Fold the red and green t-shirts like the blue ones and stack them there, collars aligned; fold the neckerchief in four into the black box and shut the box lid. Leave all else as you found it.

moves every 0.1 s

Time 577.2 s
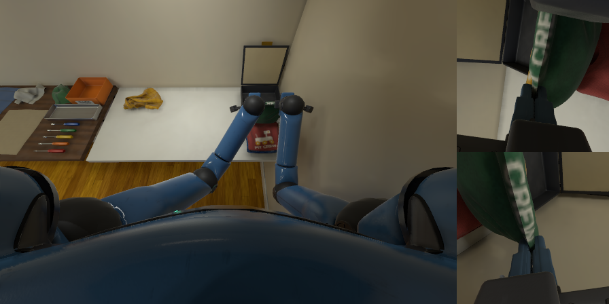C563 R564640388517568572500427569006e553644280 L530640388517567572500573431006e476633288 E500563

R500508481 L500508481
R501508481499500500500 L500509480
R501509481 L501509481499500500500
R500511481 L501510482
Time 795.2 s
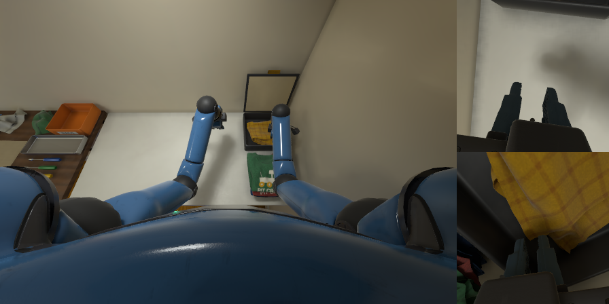C563 R565685363516599498537496593015e553641285 L489660372519592534501534406029e457641284 E500563

R498496501501515502500
R499497501501514502500
R499498501501513502505
R499498501501513502500
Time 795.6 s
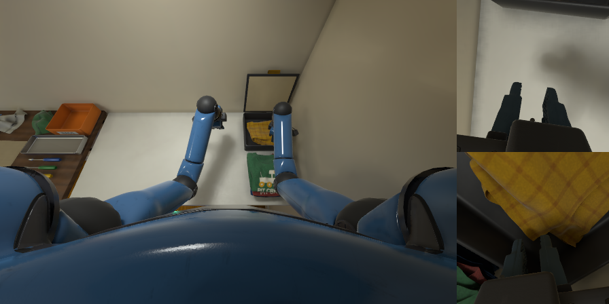C563 R564684364512599496557496582020e554640287 L489660372519592534501534406029e457641284 E500563

R499498501501513502500
R500499500501513502500
R500500499502513502503
R500501499502513502500
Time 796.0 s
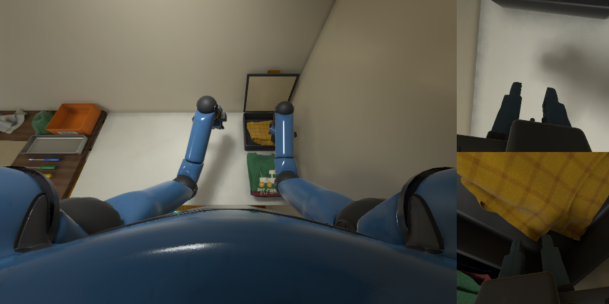C563 R564684364509600497572496569023e554640287 L489660372519592534501534406029e457641284 E500563

R501501499501513501500
R501501500501514501500
R501501500502514502504
R501501499502514502500
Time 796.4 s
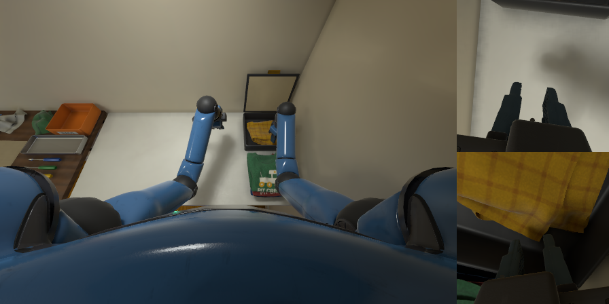C563 R565685364506600497585497552027e555640287 L489660372519592534501534406029e457641284 E500563

R501501499501515502500
R501501499501515502500
R502501499502514502504
R502502499502513502500
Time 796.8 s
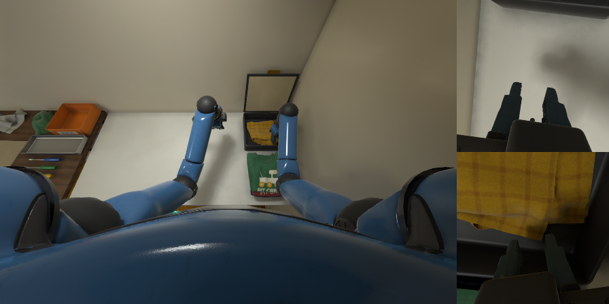C563 R565685363502600499595498532031e556641286 L489660372519592534501534406029e457641284 E500563

R501502499502513502500
R501501499501512501500
R501501499501511501503
R501502499501511501500
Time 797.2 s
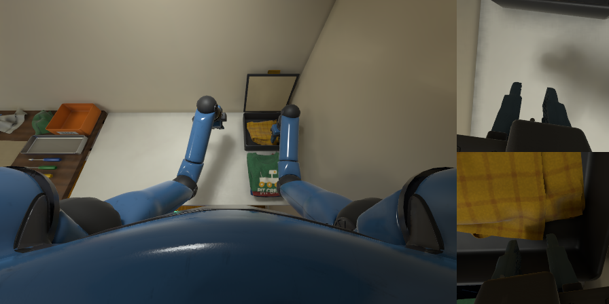C563 R566686363500600500599500514034e557641285 L489660372519592534501534406029e457641284 E500563

R501502499501510501504
R501501499501509502500
R501501499501508501500
hold
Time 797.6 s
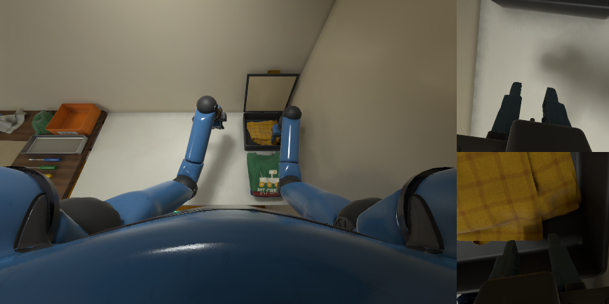C563 R566687363499600502600501501038e557642284 L489660372519592534501534406029e456641284 E500563

R500499500500501500500
R500499500
hold
hold
R500503500500500501500
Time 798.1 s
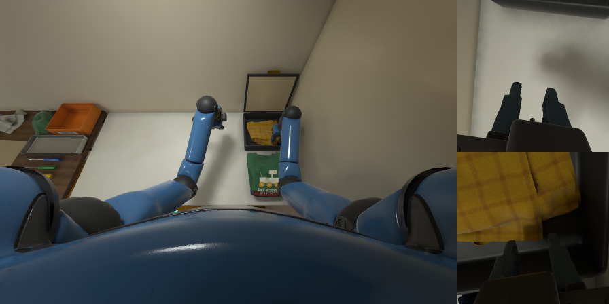C563 R566687363499600502600501500038e557642284 L489660372519592534501534406029e457641284 E500563

R500506500
R500509500499500502500
R500512500499500503500
R500512501
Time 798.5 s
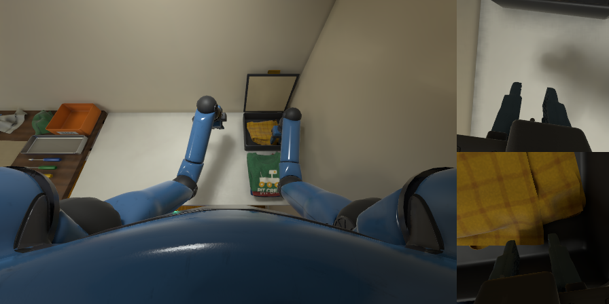C563 R566691363495600501600505500038e558642284 L489660372519592534501534406029e457641284 E500563

R500511500500500501500
R500509500500500501500
R500506500
R500505500
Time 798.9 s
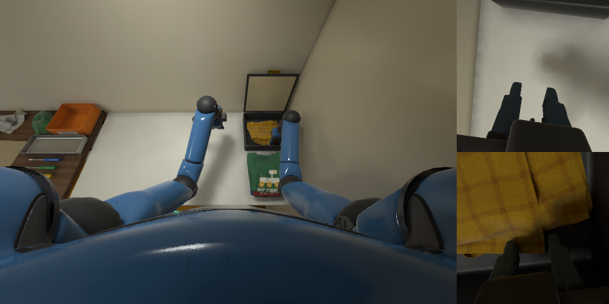C563 R566695363494600500600506500038e558642284 L489660372519592534501534406029e457641284 E500563

R500505500
R500503500
R500502500
hold
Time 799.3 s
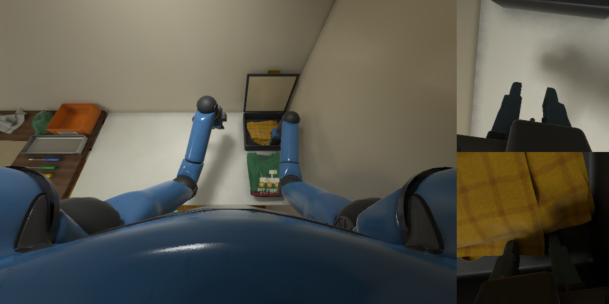C563 R566696363494600501600506500038e558642284 L489660372519592534501534406029e457641284 E500563

R500502500500500500495
hold
R500502500500500501490
hold
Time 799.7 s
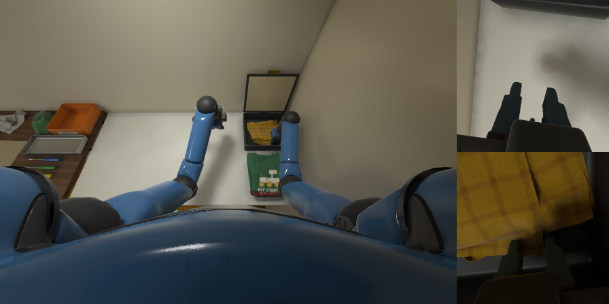C563 R566696363494600501600506500028e558642284 L489660372519592534501534406029e457641284 E500563

R499502499500500502490
R499502499500500502500
R499502499499500502497
hold
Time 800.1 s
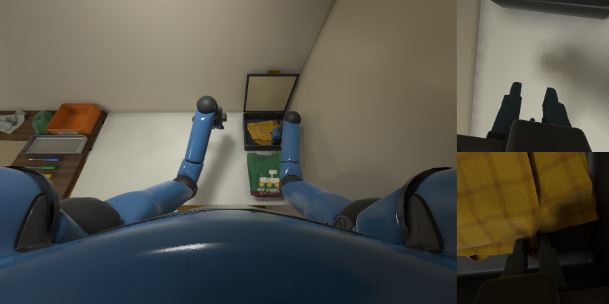C563 R566696363492600500600508500017e558642284 L489660372519592534501534406029e457641284 E500563

R499502500500500502494
hold
R500502499500500501497
R500502499500500501500
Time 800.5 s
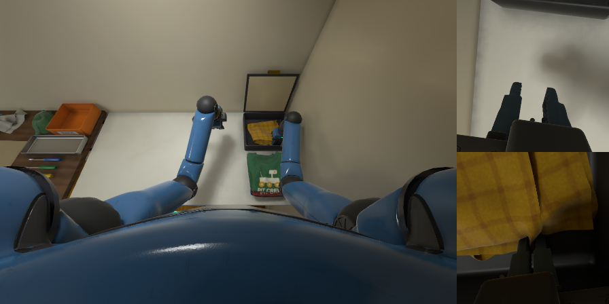C563 R566696363490599501599510500008e559642284 L489660372519592534501534406029e457641284 E500563

R500502499500500501497
hold
R500502499499500501500
hold
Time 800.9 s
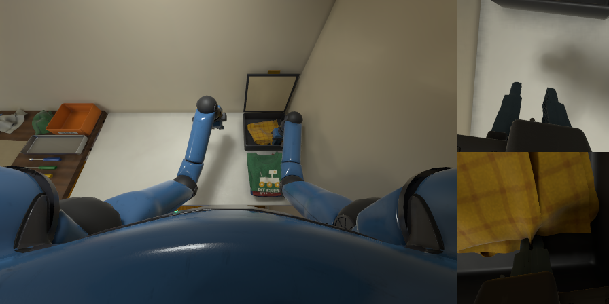C563 R566696363488599500599512500003e559642284 L489660372519592534501534406029e457641284 E500563

hold
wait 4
R500499500
R500495500500500499500
R499488501501500497500
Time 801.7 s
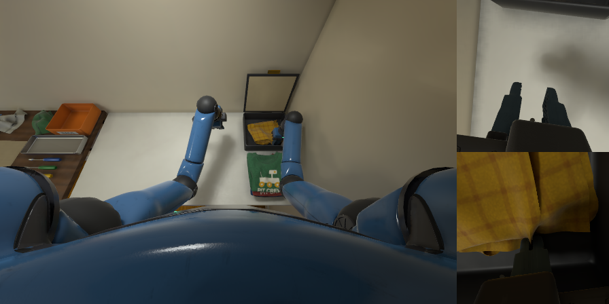C563 R566695363489599500599511500002e559642284 L489660372519592534501534406029e457641284 E500563

R499484501502500496500
R498482501502500496500
R498482501501500496500
R499486501501500497500
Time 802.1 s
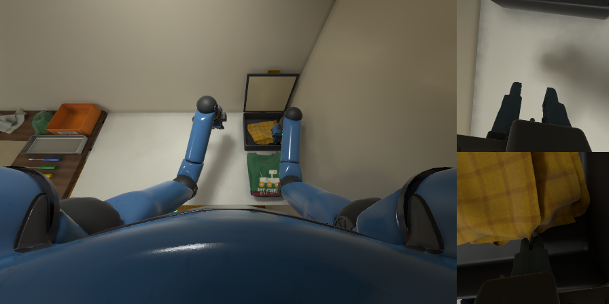C563 R565688364495600503600505500002e558642284 L489660372519592534501534406029e457641284 E500563

R499491501501500498500
R500496500
R500498500
hold
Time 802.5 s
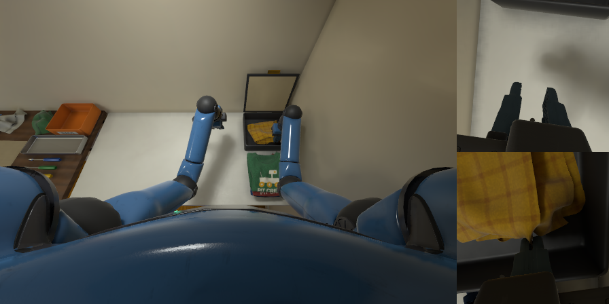C563 R565685364497600504600503500002e557642284 L489660372519592534501534406029e456641284 E500563

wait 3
R500500500
hold
R499496501501499500500
R498491502502497499500
R496484504504495498500
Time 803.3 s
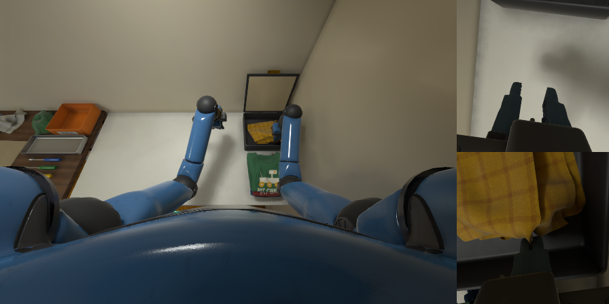C563 R565684364497600505600503503002e557642284 L489660372519592534501534406029e456641284 E500563

R494476507506492498500
R492469509508489498500
R491464510509488497500
R491464510509487496500
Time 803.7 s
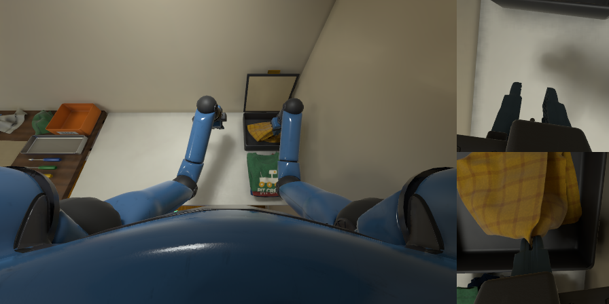C563 R561671368499599516598498518002e556642284 L489660372519592534501534406029e457641284 E500563

R492465511509487496500
R493466510509488496500
R494468510509487496500
R494469510509486496500
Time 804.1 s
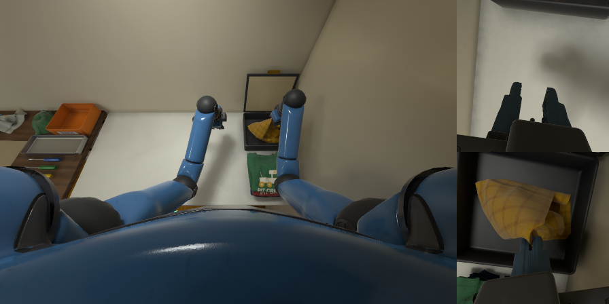C563 R558656373501595530593488536002e554641287 L489660372519592534501534406029e457641284 E500563

R494469511509486495500
R495473509508488495500
R496479507507490496500
R497483506506492496500
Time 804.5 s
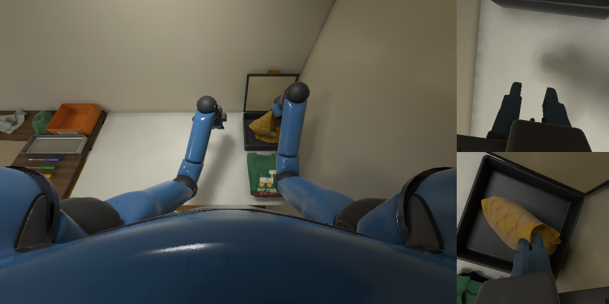C563 R556644377500591542583477550002e554639289 L489660372519592534501534406029e457641284 E500563

R497483506505493496500
R497479507506491495500
R496473508508488494500
R495470508509487493500
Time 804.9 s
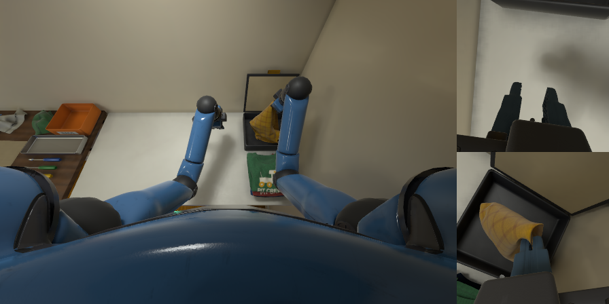C563 R554634380501586551573465559002e553638292 L489660372519592534501534406029e457641284 E500563

R494469508509487493500
R494468508510488492500
R494467507510489491500
R494470506509491492500
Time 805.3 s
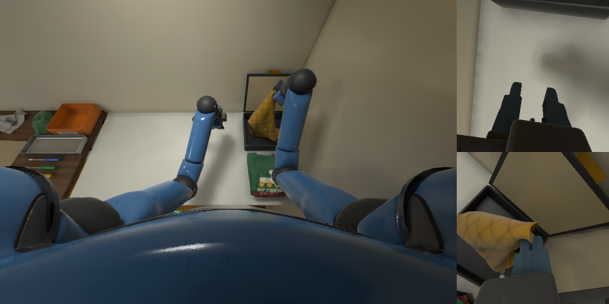C563 R552620383500578563556448565002e552636295 L489660372519592534501534406029e456641284 E500563

R495476504508493493500
R496480503507495494500
R497481503506495494500
R496481503506495494500
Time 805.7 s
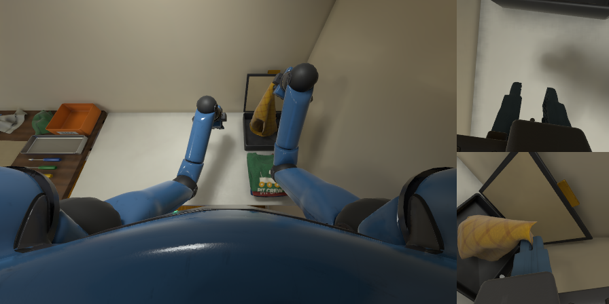C563 R550611385501571571544436563002e551634297 L489660372519592534501534406029e457641284 E500563

R496481503506495494500
R496481503506495494500
R497481503506495493500
R497481503507495493500
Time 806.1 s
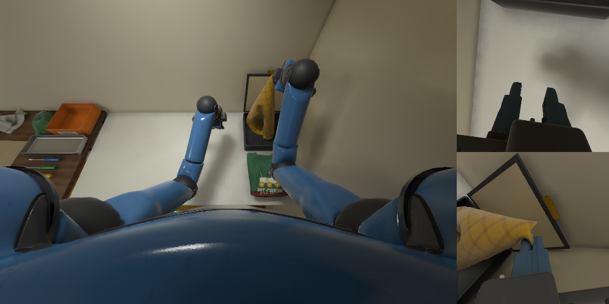C563 R548602386502564577532426560002e549633299 L489660372519592534501534406029e457641284 E500563

R496481503507495494500
R496482502506496494500
R496482502506496494500
R496479503507495493500
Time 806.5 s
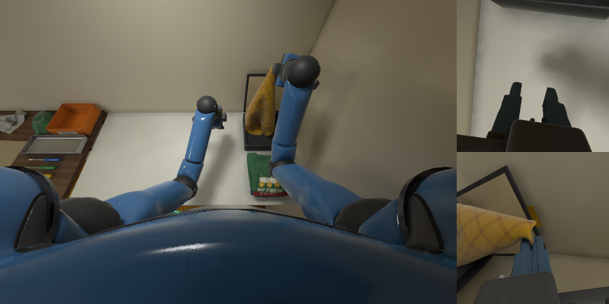C563 R547594388502556583521418554002e548632301 L489660372519592534501534406029e457641284 E500563

R495474504509493491500
R495473504509493491500
R495476503508494492500
R496482502507496494500
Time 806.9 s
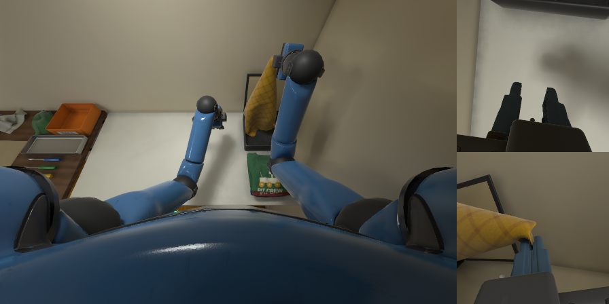C563 R544583389500544590505410544002e547630303 L489660372519592534501534406029e457641284 E500563

R498488501504497496500
R499493500502499498500
R500497500501500499500
hold
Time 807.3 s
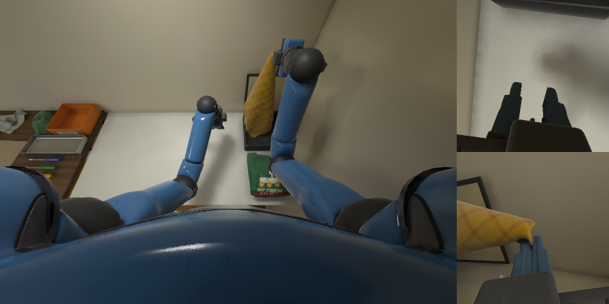C563 R544580390500541591500409541002e547629304 L489660372519592534501534406029e457641284 E500563

hold
hold
hold
B500502500
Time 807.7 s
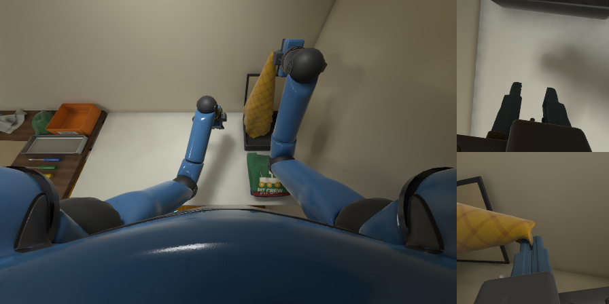C563 R544580390500541591500409541002e547629304 L489660372519592534501534406029e457641284 E500563

B498509500
B496520500
B494530500
R493498498 B492539500
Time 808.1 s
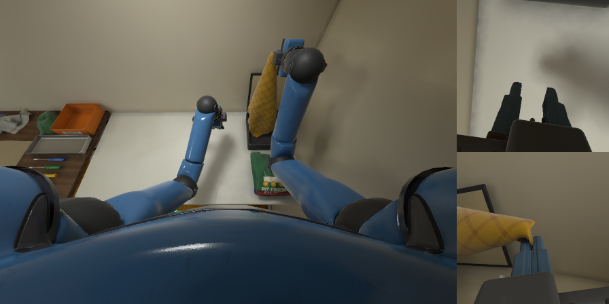C563 R544580390500541591500409541002e545629304 L488660372518592534500534406029e455641284 E500563

B491546500
B490550500
B490550500
B490548499
